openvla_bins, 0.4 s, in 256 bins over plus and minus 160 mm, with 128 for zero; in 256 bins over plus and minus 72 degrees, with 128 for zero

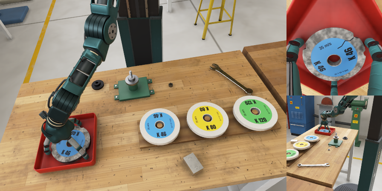R -278 184 763, 9 63 77, 93 -33 17, 148, tips 0 -88 150, 76 44 150, -77 44 150. Base. Camera 697, -9 -63 -77

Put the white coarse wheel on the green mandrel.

127 120 118 128 128 128 255 128 128 128 128 128 128 128 128 128 128 128 128
